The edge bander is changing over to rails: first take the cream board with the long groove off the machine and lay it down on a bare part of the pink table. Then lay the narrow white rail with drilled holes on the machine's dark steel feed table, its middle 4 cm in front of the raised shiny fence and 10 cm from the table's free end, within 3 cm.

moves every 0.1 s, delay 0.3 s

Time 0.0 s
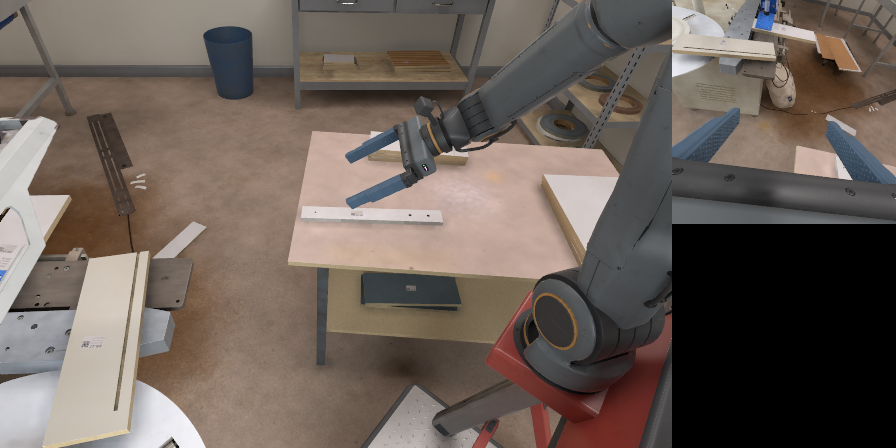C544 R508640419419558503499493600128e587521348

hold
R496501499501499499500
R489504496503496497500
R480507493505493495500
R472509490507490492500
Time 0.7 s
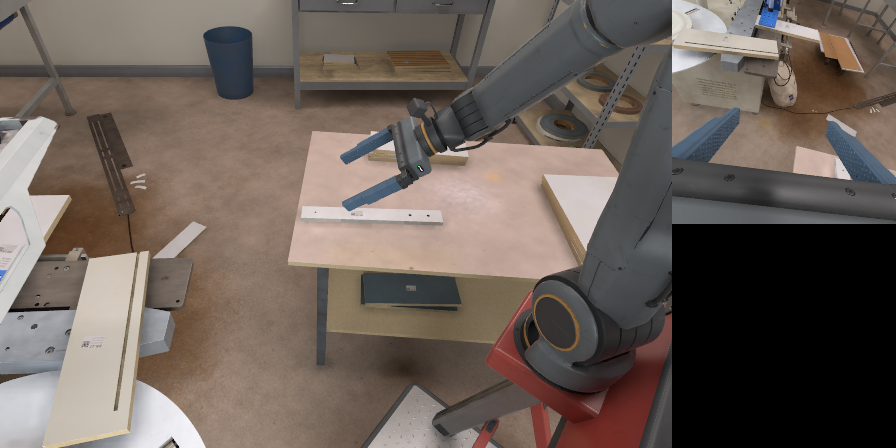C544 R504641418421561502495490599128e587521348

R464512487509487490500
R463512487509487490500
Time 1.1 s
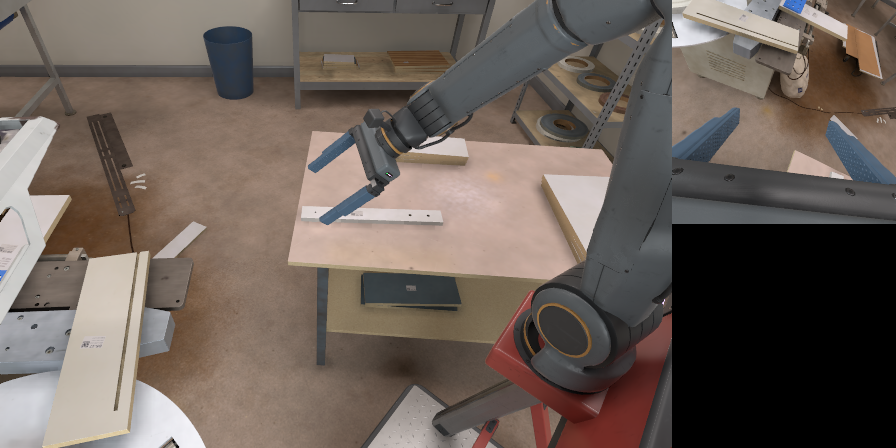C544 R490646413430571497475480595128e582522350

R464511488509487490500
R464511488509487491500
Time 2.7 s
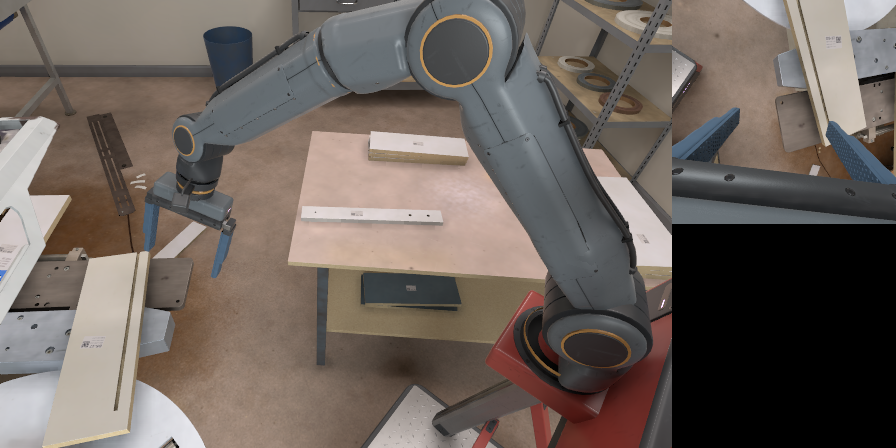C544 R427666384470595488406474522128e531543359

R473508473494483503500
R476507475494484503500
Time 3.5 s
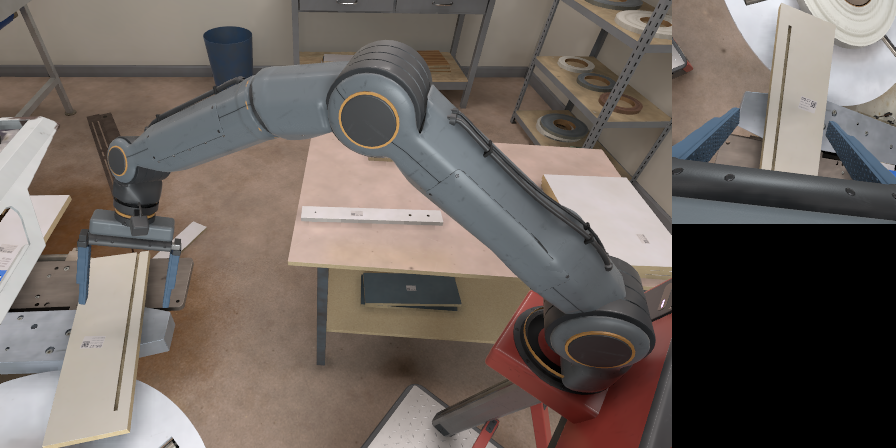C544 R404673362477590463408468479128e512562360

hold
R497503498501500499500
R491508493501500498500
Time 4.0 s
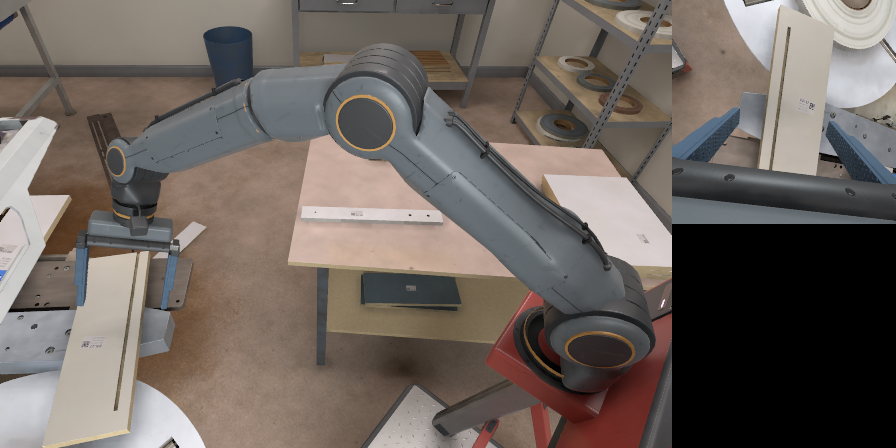C544 R404673362477590463408467479128e511563360

R481523486501499494500
R487523491501500495500
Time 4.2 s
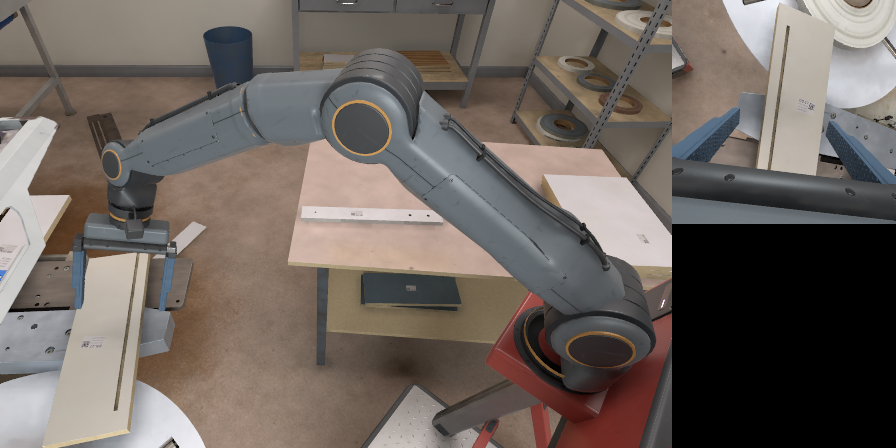C544 R402675361478590463407469478128e509566359

R492518496501500496500
R495512499501500496500
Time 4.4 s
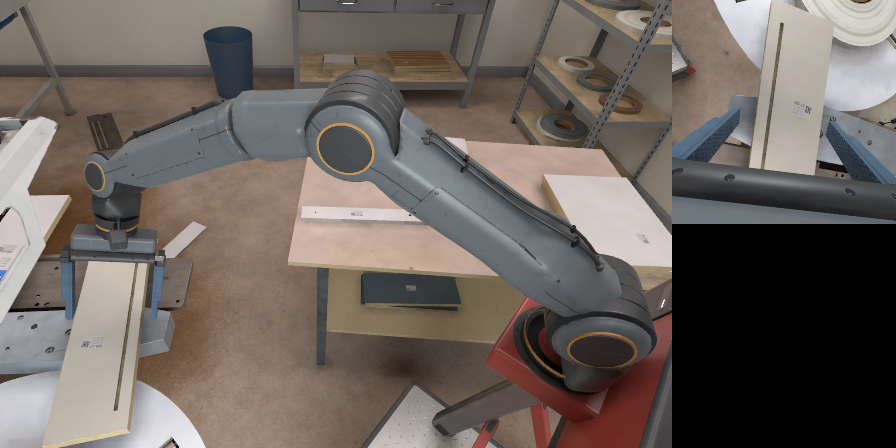C544 R397679358483592464406474477128e504573358

R496506499501500496500
R496503499501500497500
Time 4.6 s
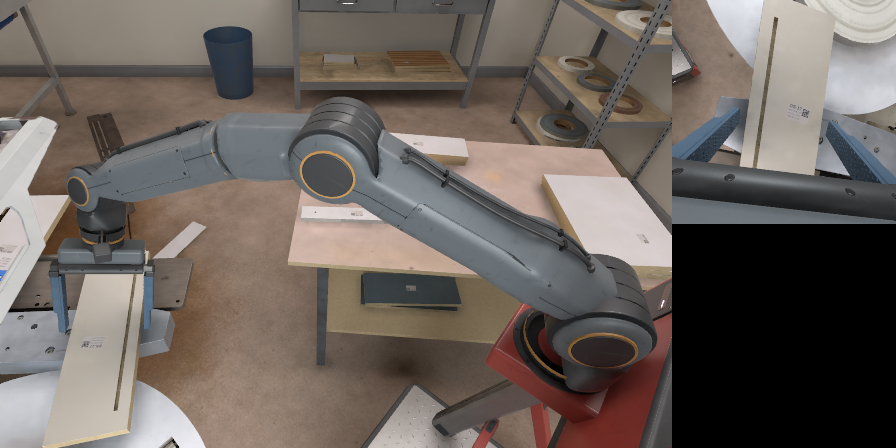C544 R394684355487593465405478477128e500580357

R497503499501500497500
R497503499501500496500
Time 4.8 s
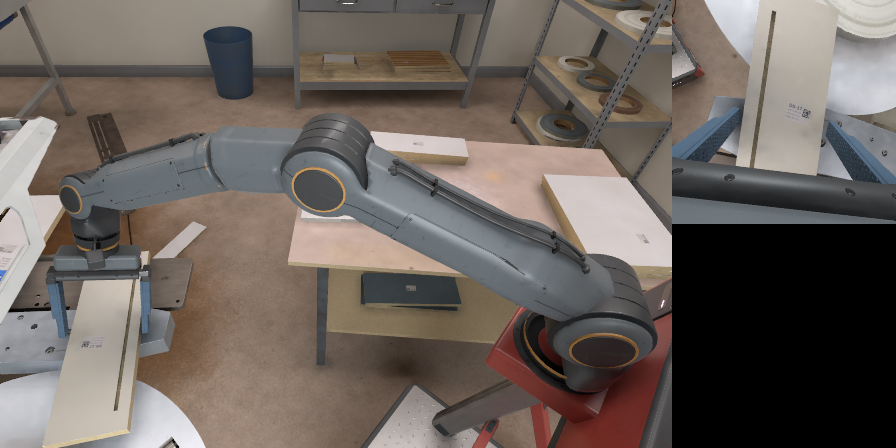C544 R393687355490593465405481477128e497585357

R497504499501500496500
R498504499501500496500
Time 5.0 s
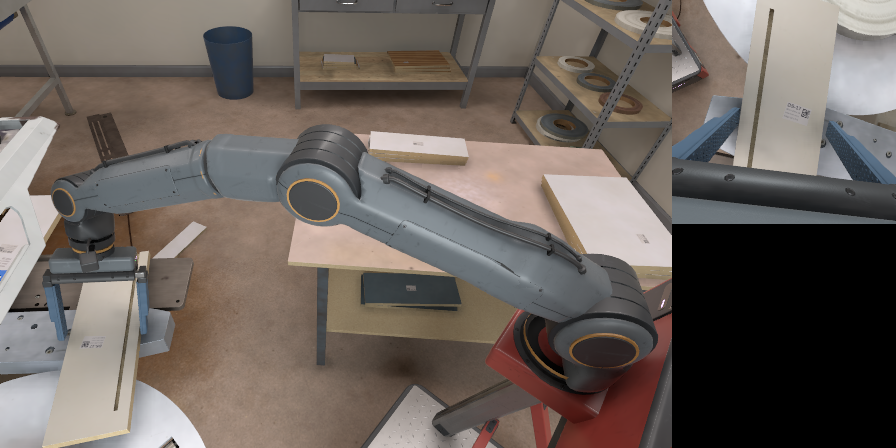C544 R392688355493594466404484476128e496589357

R501504500501500496500
R504505502502500495500
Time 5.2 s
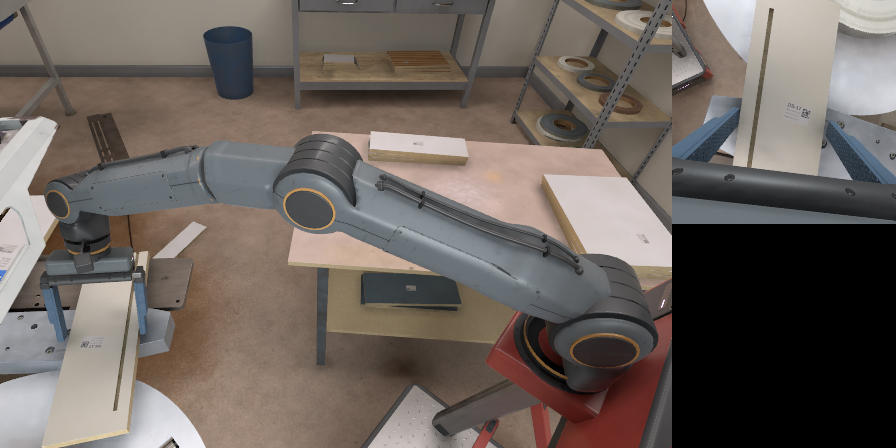C544 R392689355496594467404487476128e494593356

R509504503502501495500
R511504503501500495500
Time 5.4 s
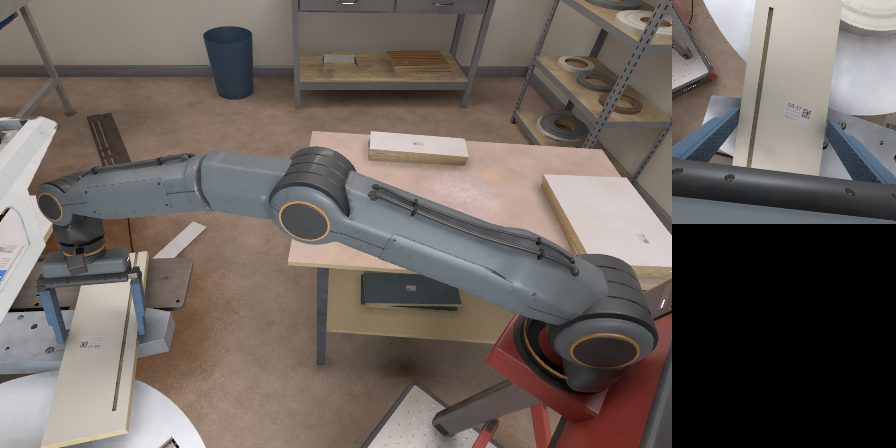C544 R392689355498594467403490476128e493597356

R510502502500500497500
hold
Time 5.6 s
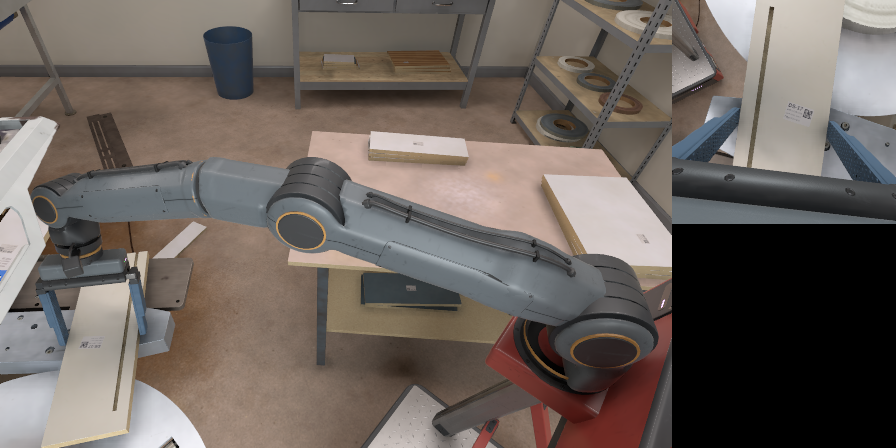C544 R392690355503595469403495476128e492601356

hold
hold
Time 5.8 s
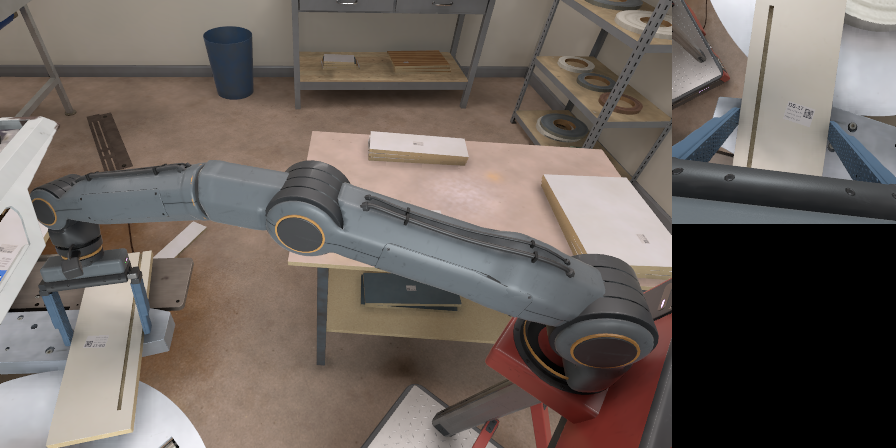C544 R395691355506595470403499476128e491602356

R501501500500500500460
R501501500500500500460
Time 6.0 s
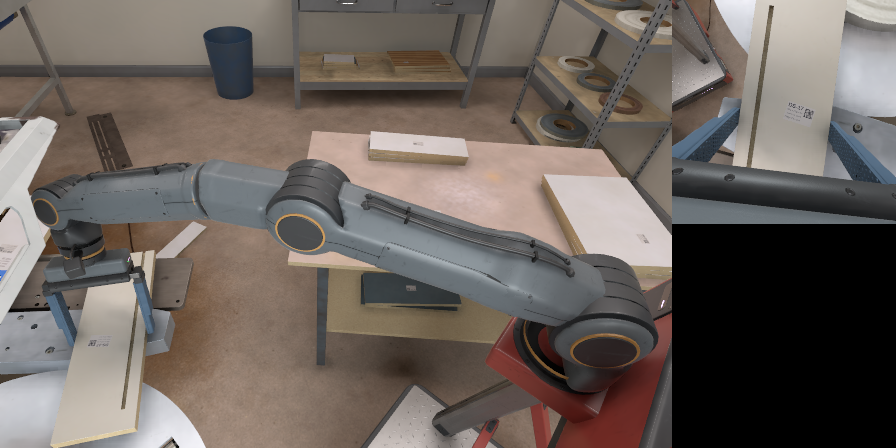C544 R396691356507595470403500476128e492601356

R500501500500500500460
hold
hold
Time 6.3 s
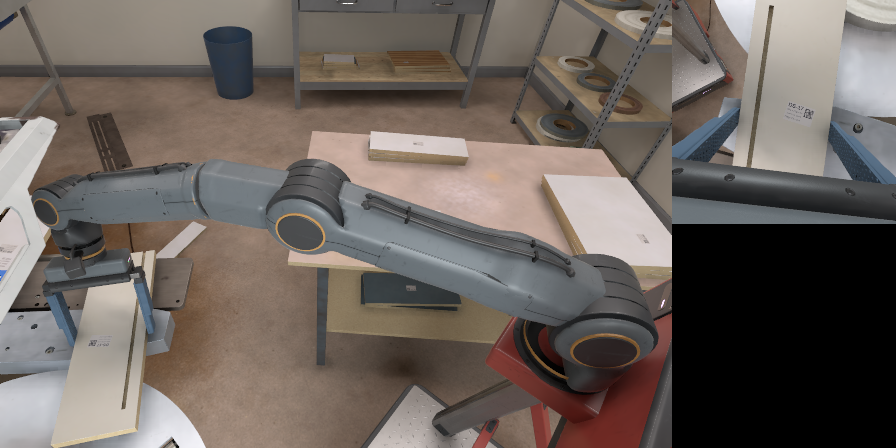C544 R396691356507595470403500476128e492601356

R500500500500500500490
R501499501500500500490
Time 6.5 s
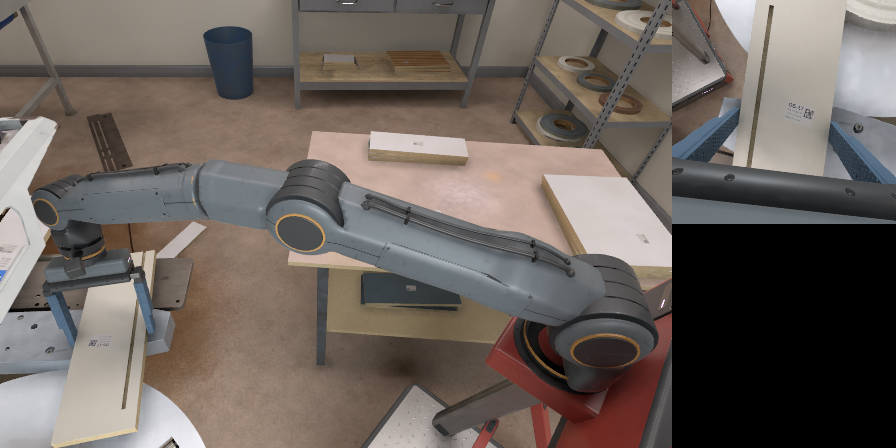C544 R396691356507595470403500476125e492601356

R501493502500500500490
R504487506
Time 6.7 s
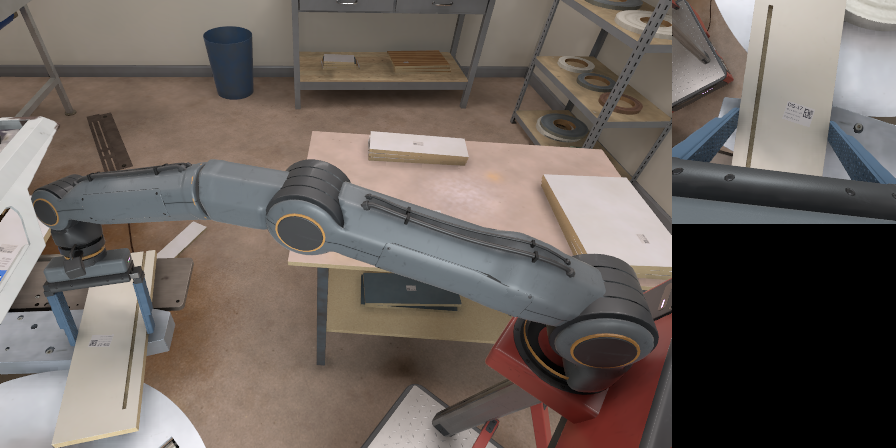C544 R396691356507595470403500476125e492601356

R510485516
R516487526
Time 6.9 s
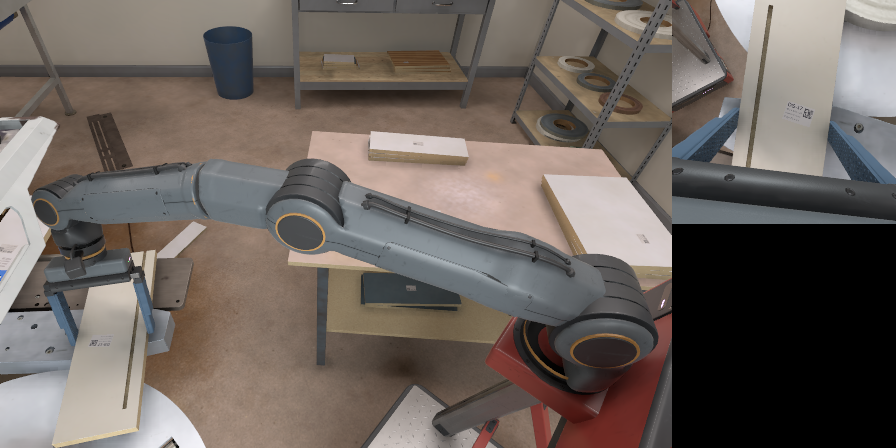C544 R396691356507595470403500476125e492601356

R518489529
R516490527
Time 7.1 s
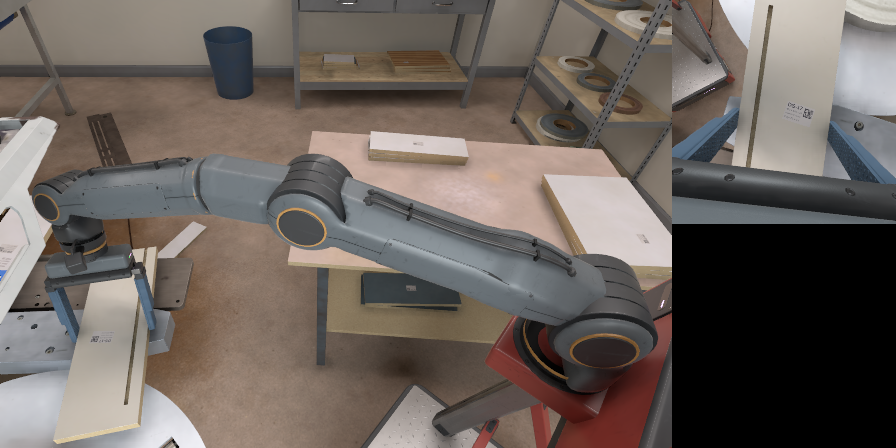C544 R397688357507595470403500476125e492599356

R513493521
R509495513
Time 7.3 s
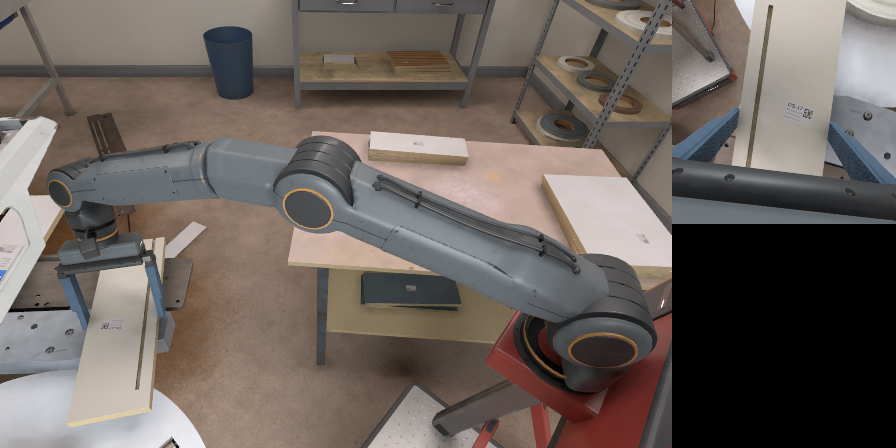C544 R400687362507595470403500476125e495594359

R504497506
hold
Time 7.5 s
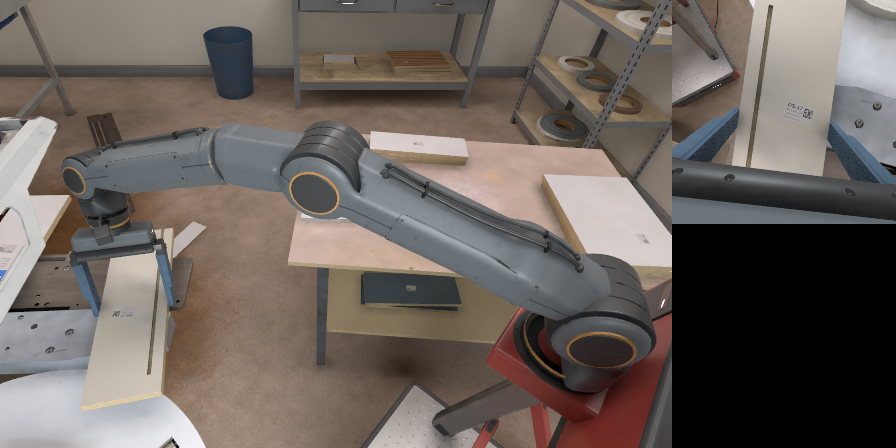C544 R404685369507595470403500476125e497590362

hold
hold
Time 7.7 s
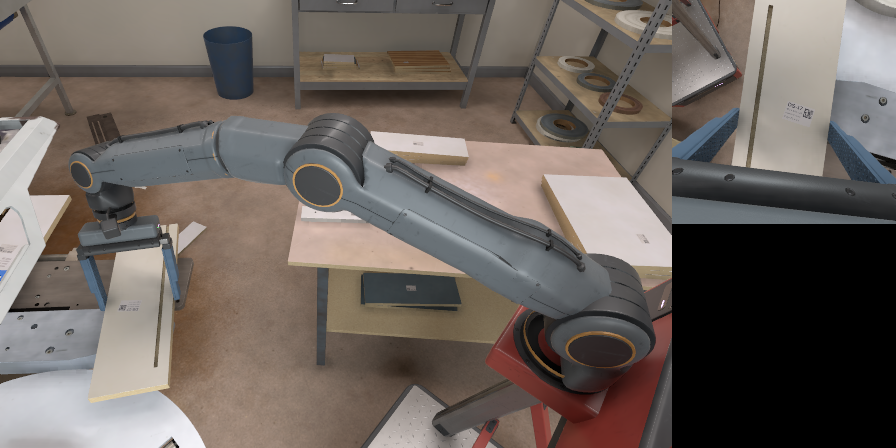C544 R406684371507595470403500476125e498588363

R508498506500503500500
R516497513500507500500
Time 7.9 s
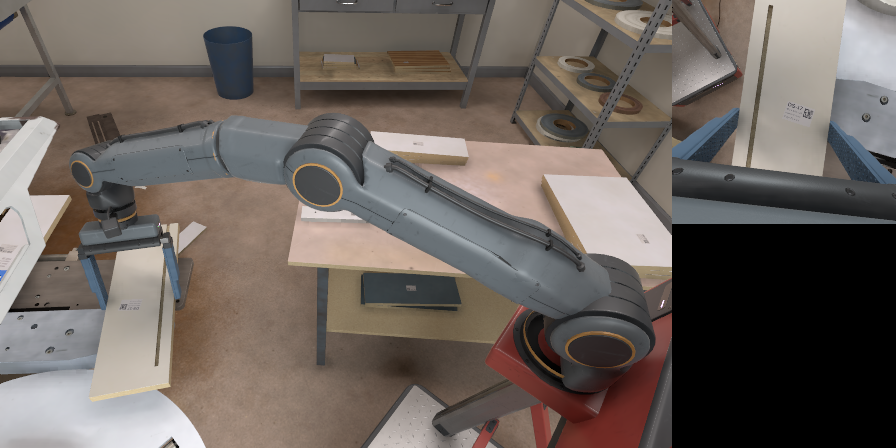C544 R406684372507595470403500476125e498588363

R526496523500511500500
R534497529500514500500
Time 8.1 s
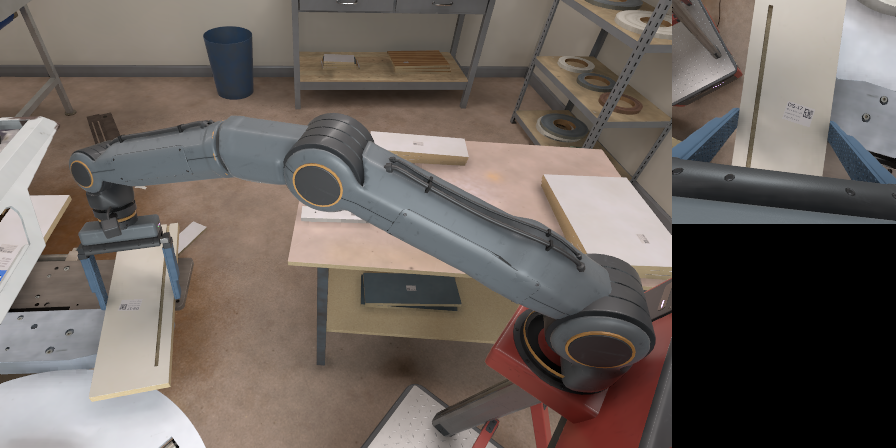C544 R406684372507595470403500477125e498588363

R540496533500516500500
R541495534500516500500
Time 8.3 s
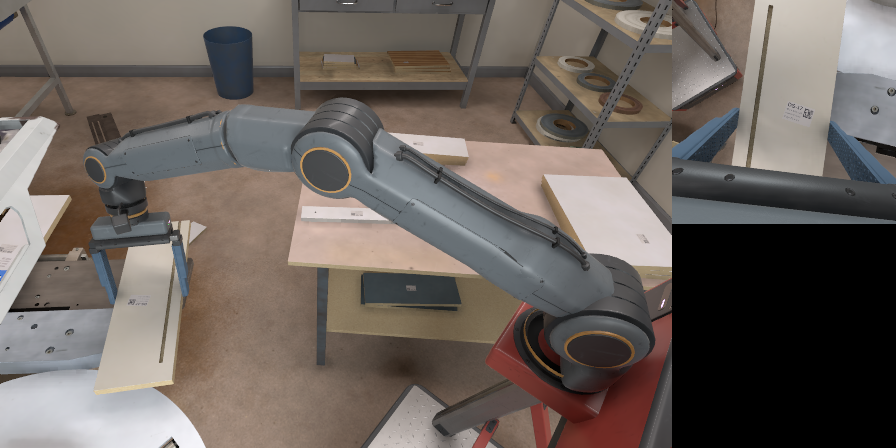C544 R410684375505595470401500484125e501583365

R541496534500517499500
R542496535500517499500
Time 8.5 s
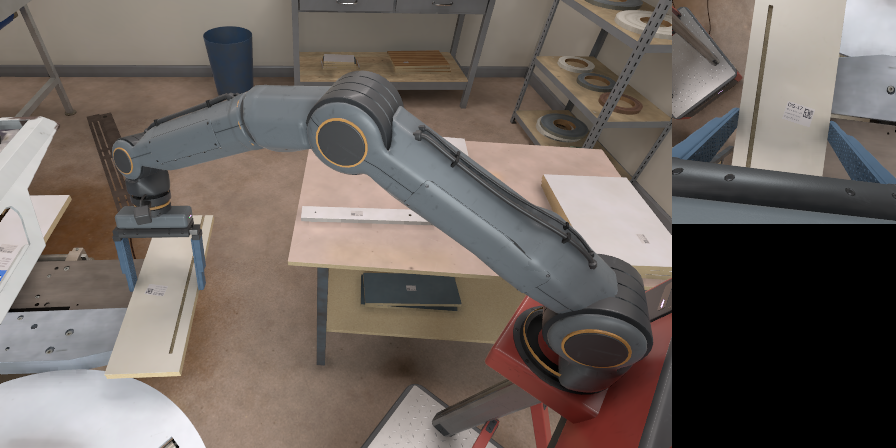C544 R419684382501595469400499496125e506575368

R542496535500516499500
R541496535500516499500
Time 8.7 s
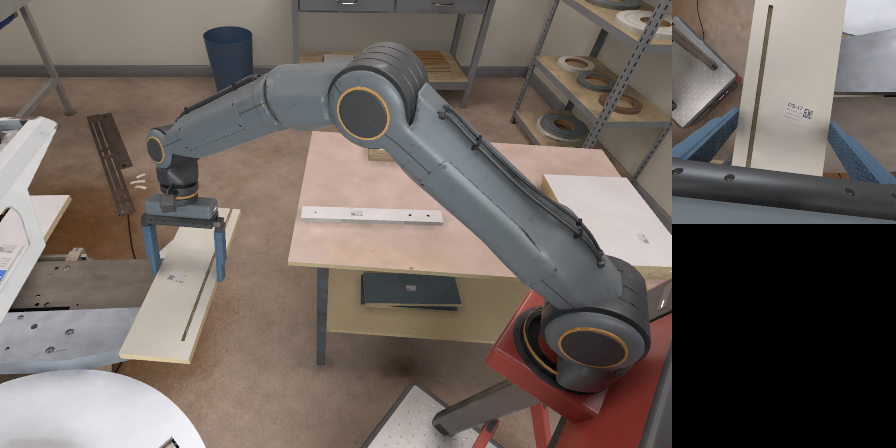C544 R428683390497595469400499509125e512567371

R541497535500517500500
R542498536500516500500
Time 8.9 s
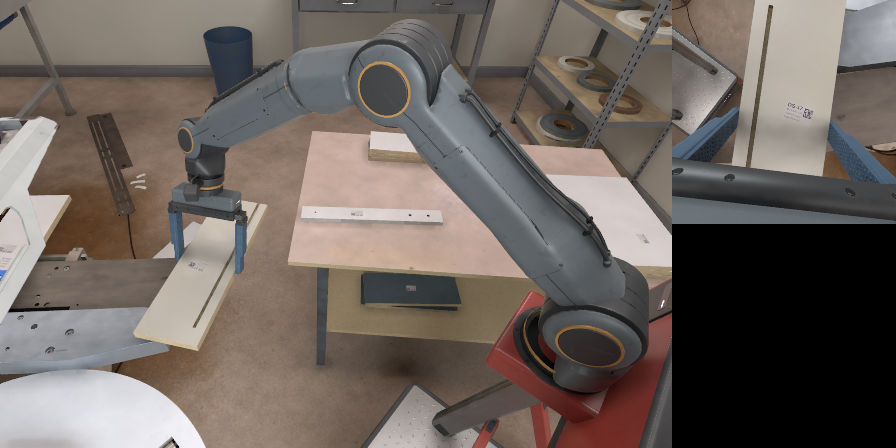C544 R437683397493595470402500522125e519561374

R542498535500515499500
R542499536500516499500
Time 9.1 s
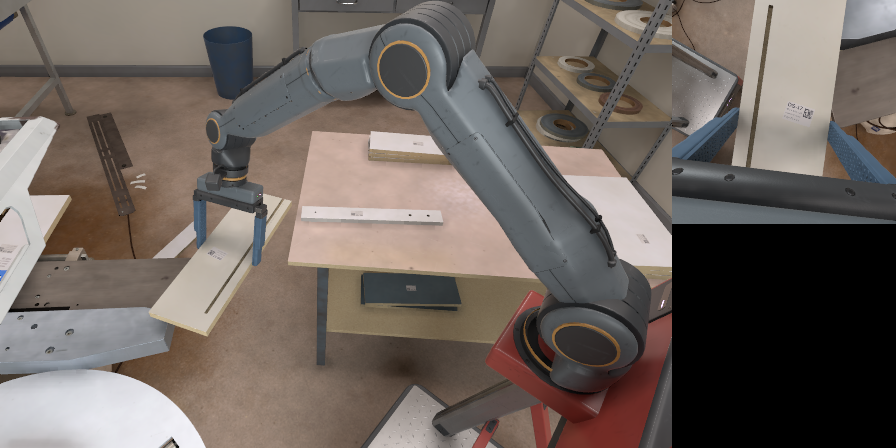C544 R443683403490595471405500531125e525556377

R542499536500516500500
R542500535500514500500
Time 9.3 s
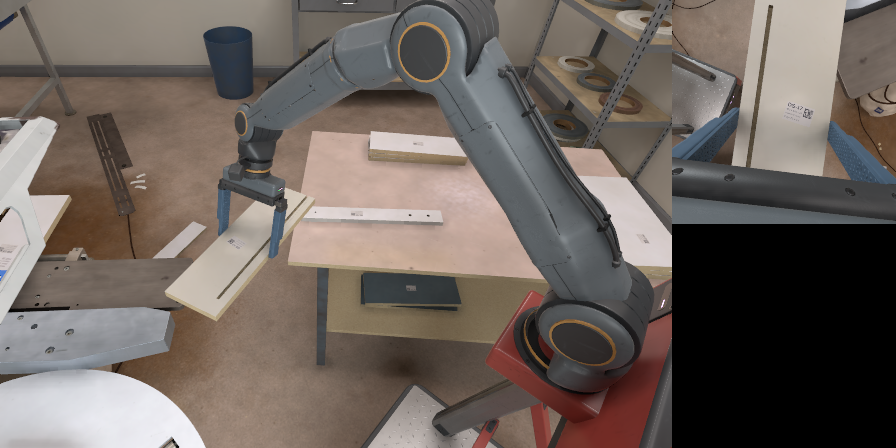C544 R455682413485595472411499546125e531552380

R542501535500514499500
R542502535500514499500
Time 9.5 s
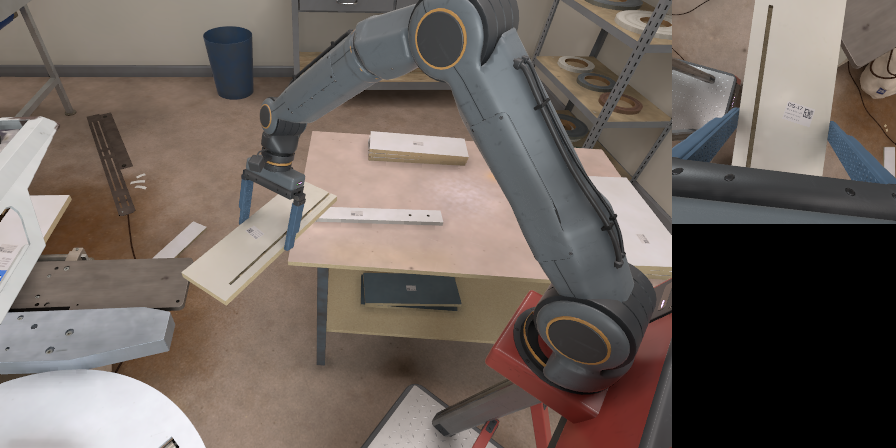C544 R464683420482595474418500557125e537550382

R542502536500514500500
R543502536500513500500
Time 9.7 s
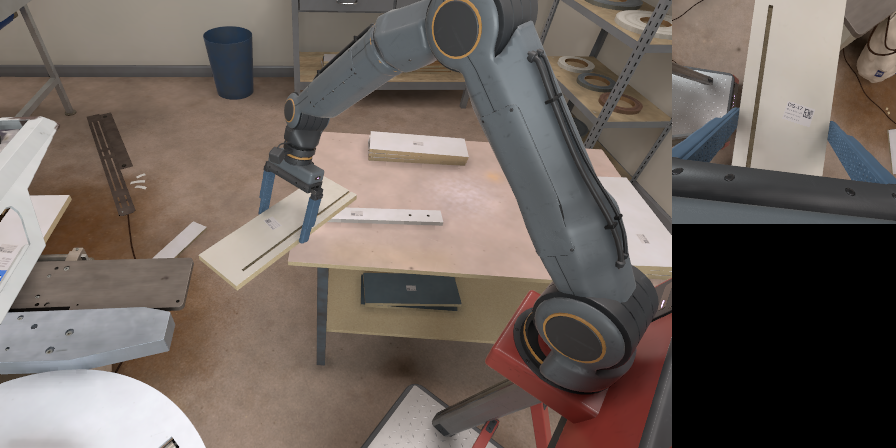C544 R473683428479595476424500566125e543548385

R542503536500513499500
R542504535500513499500
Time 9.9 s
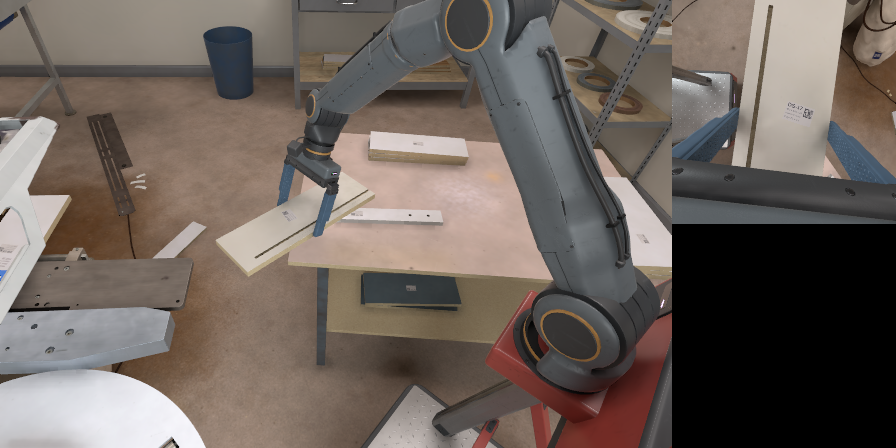C544 R480684434478595478430500572125e547547388

R542505535501512499500
R542506535501512500500
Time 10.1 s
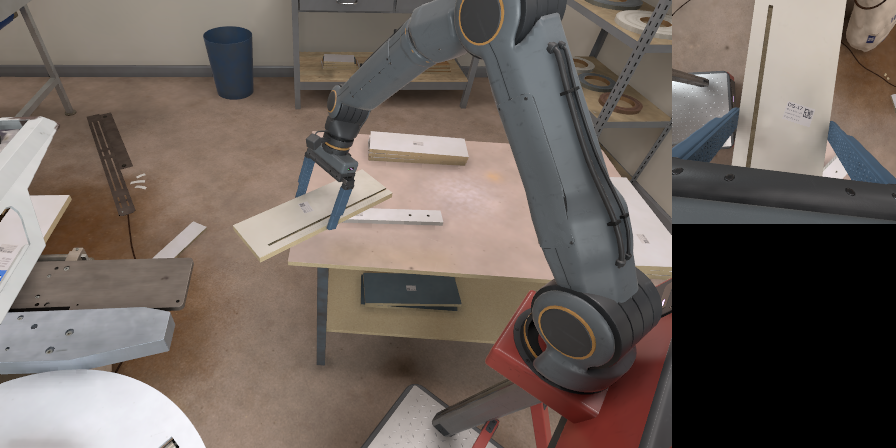C544 R489684442475595480438500579125e552546391

R541506535500512500500
R542506536500511499500
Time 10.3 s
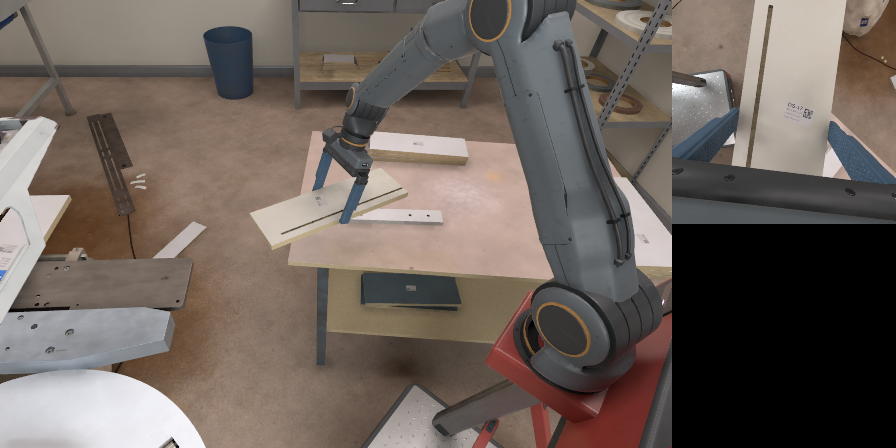C544 R501686451473595483448500586125e557546394

R542507536500510499500
R542508535501510500500
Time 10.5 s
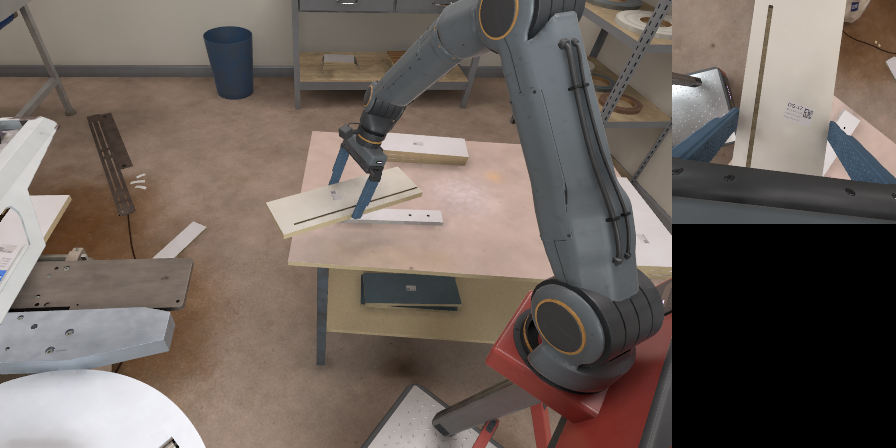C544 R510688459472595486457500590125e561547397

R542508535501510500500
R542508535500510499500
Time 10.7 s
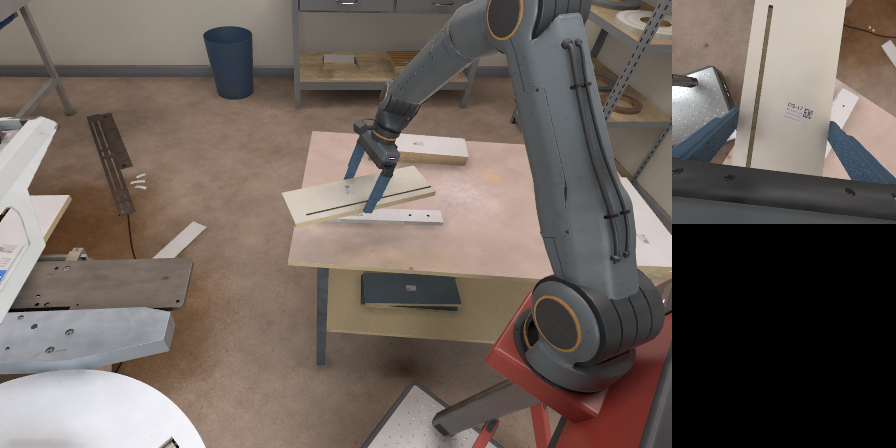C544 R519689467471595488464501593125e566549401

R542508535500510499500
R542509535501511500500
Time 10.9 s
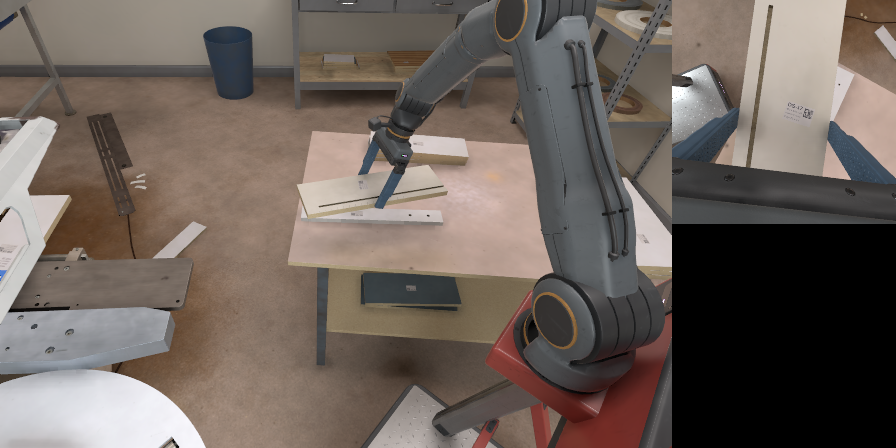C544 R528691474470595491472500596125e570551405

R542508534501511500500
R542508535500510500500
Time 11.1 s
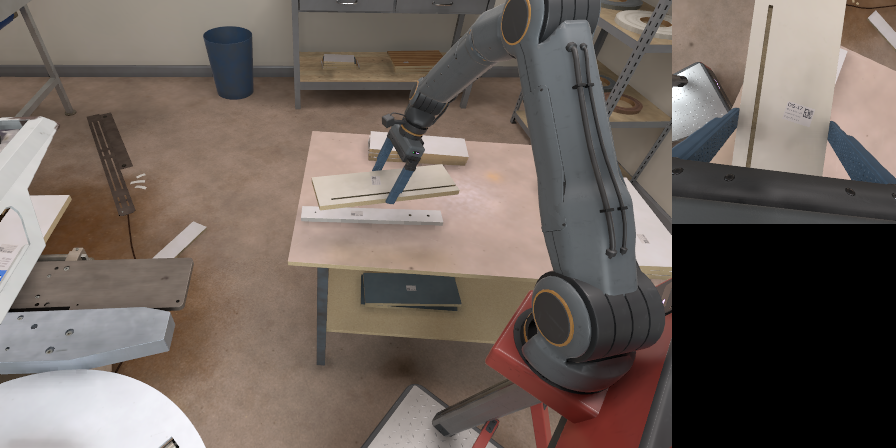C544 R538694482470595493479501598125e575554409

R542508535500510500500
R542509535501510500500
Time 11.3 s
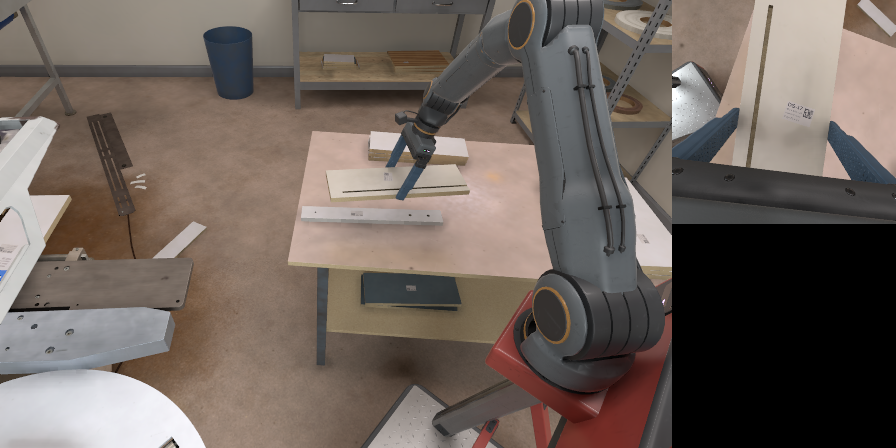C544 R545695488469595495485500599125e579557413

R541508534501510499500
R542508535500510499500
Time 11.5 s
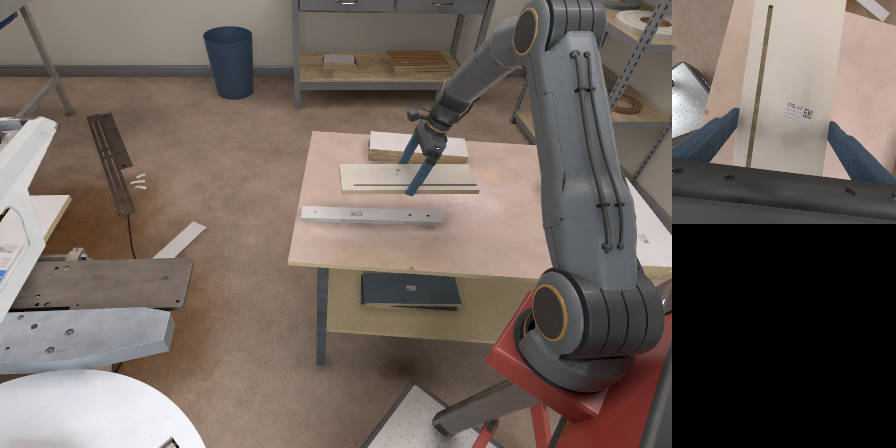C544 R556698497469595498495501600125e584561417

R542508535500510500500
R542509534501510500500
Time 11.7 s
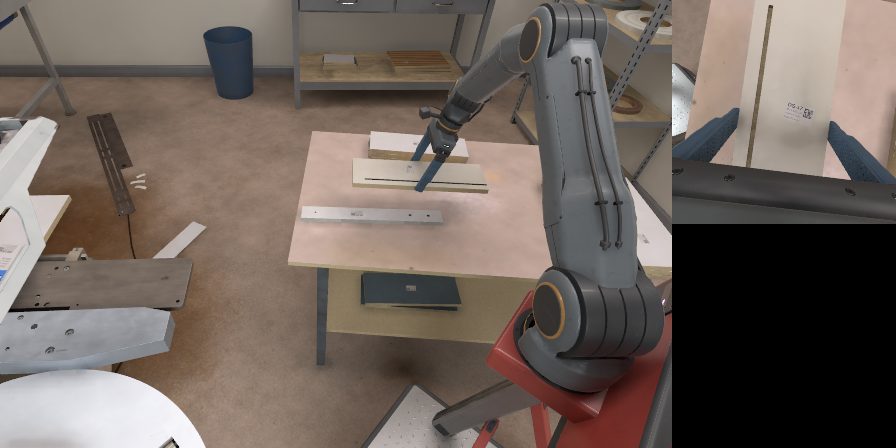C544 R565700505469595501503500600125e589566421

R540512533501510500500
R538516532501509500500
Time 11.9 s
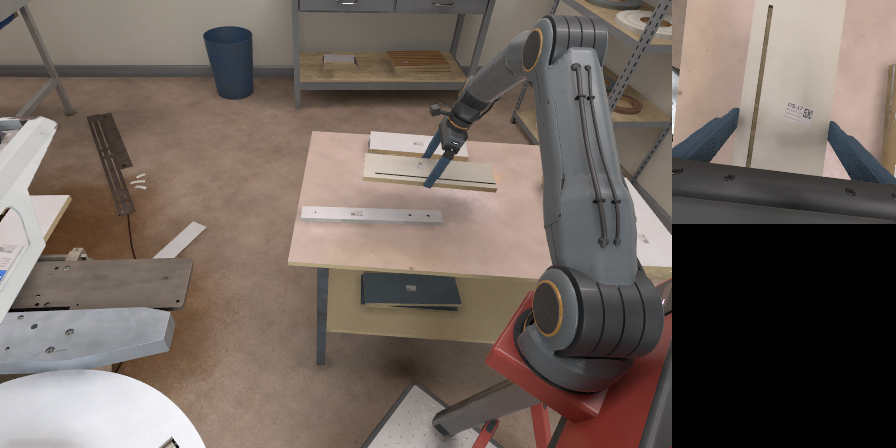C544 R572702511469595502509501600125e593571424

R534524528501507500500
R529531523501506499500
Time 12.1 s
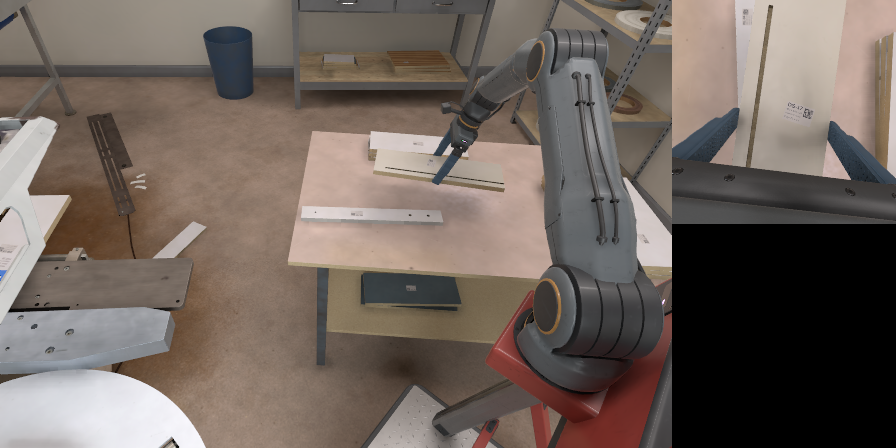C544 R584705520469595505518501598125e598577427

R522537518501504499500
R516539514501503500500
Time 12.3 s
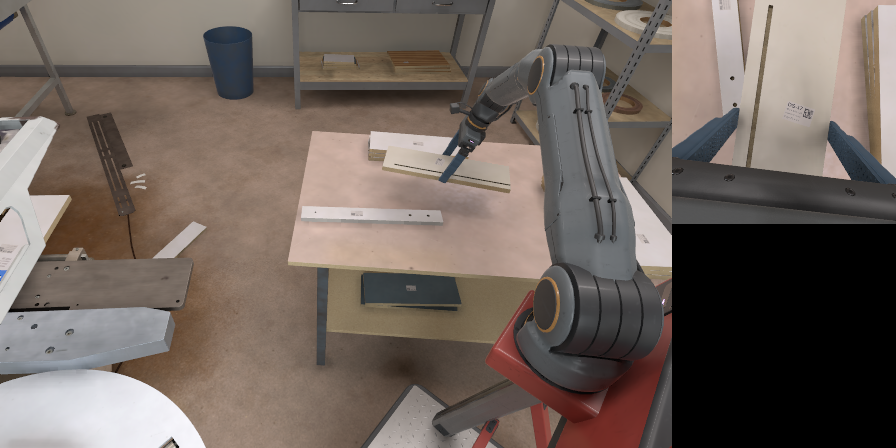C544 R592709527470595507524501597125e602585431

R511541510
R507539507
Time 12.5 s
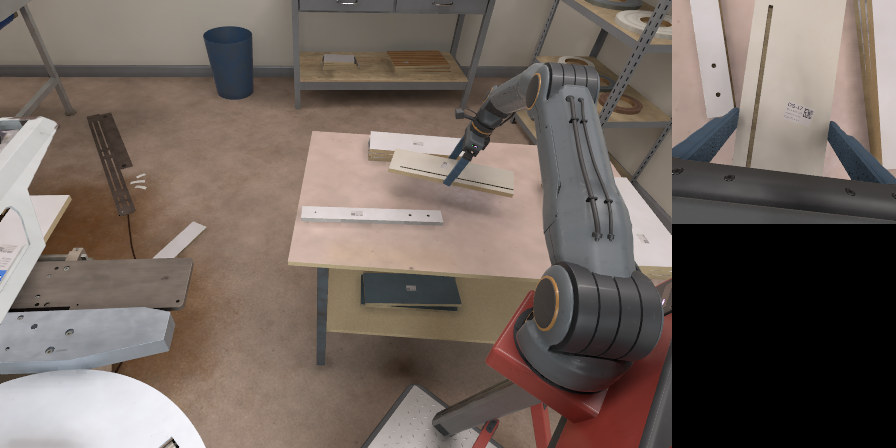C544 R598717531471595508528500596125e606594434

R504532504
R502522502
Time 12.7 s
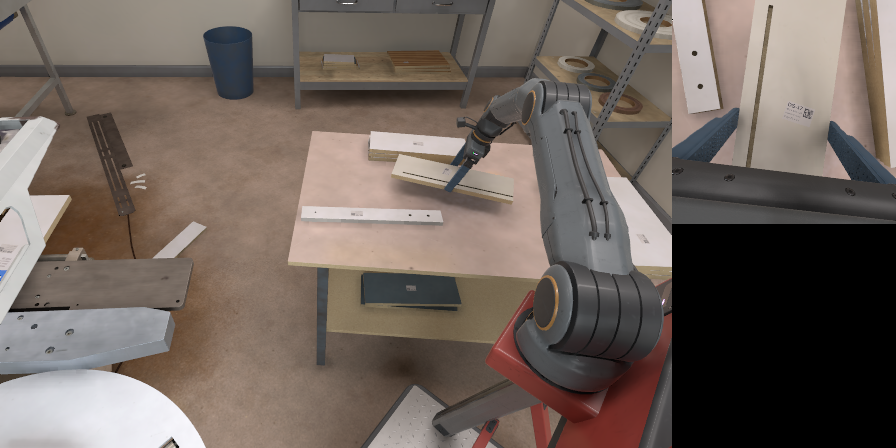C544 R601726534470595509530500595125e608604436

R501514501
R500509500
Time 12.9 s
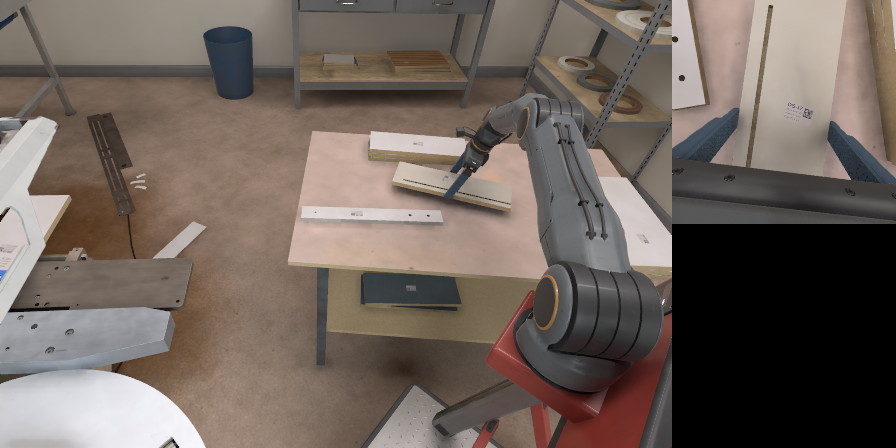C544 R602735535470595509530500595125e609614437

R499504500500500500500
R499504500
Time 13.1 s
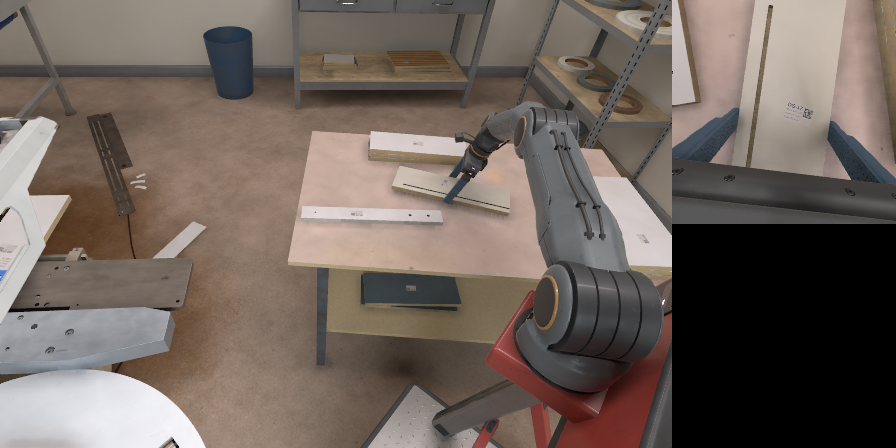C544 R603739536470595509530500595125e609619438

hold
hold
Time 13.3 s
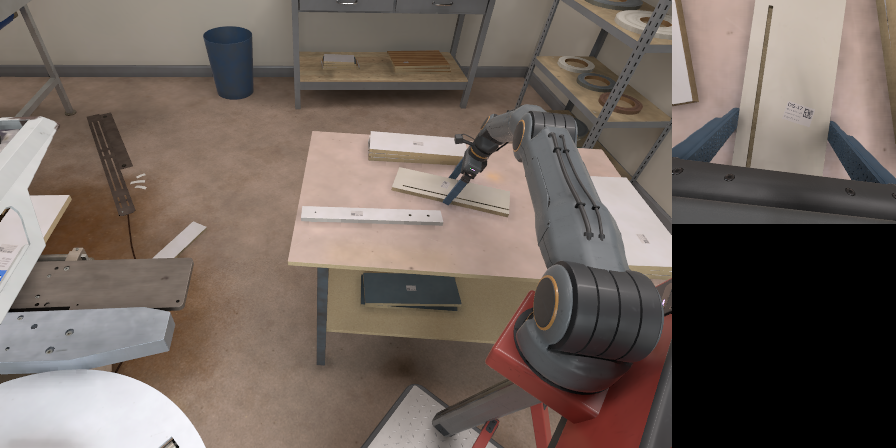C544 R603740536470595509530500595125e609621438

R499506499500500500510
hold
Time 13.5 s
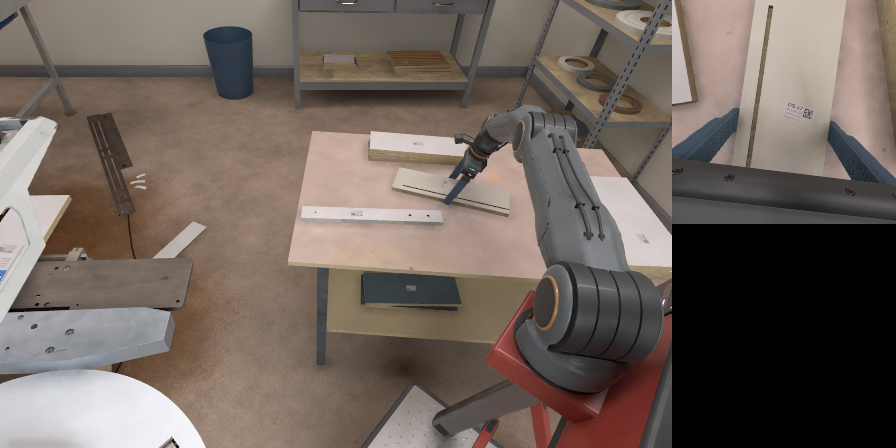C544 R603740536470595509530500595125e609622438

R499501499
R499493499
R497480498
R494469497
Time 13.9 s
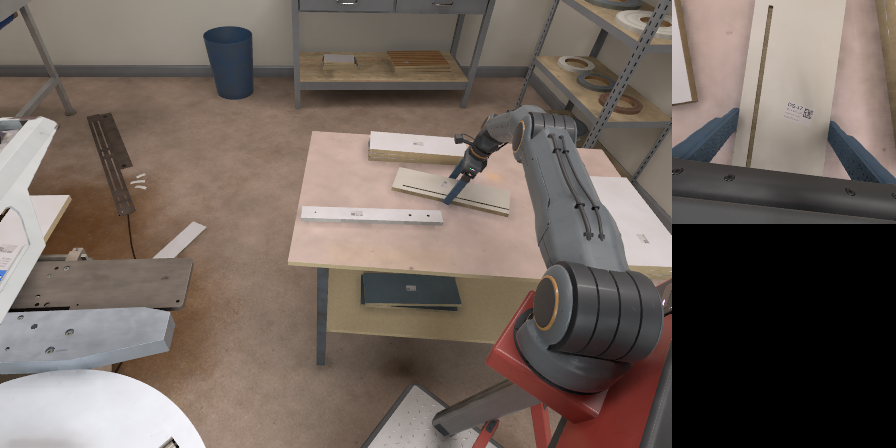C544 R603740536470595509530500595125e609622438

R484470492500498500500
R470481485500496501500
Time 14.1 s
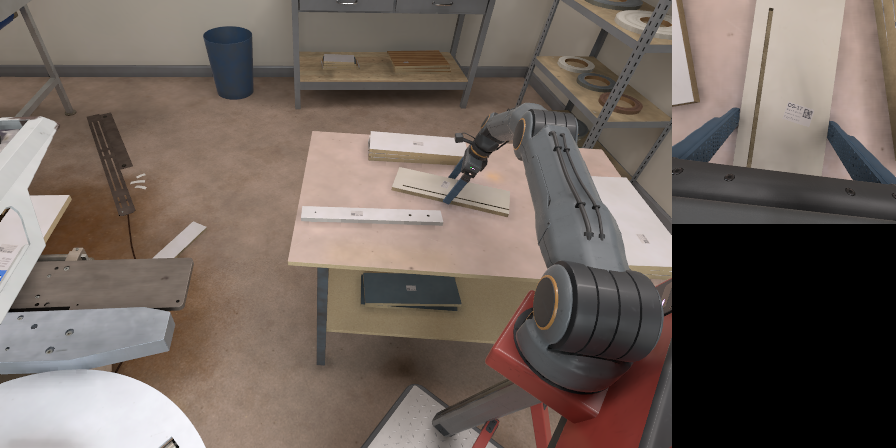C544 R603738536470595509530500595128e609620438

R459489480500495501500
R455493477500494501500
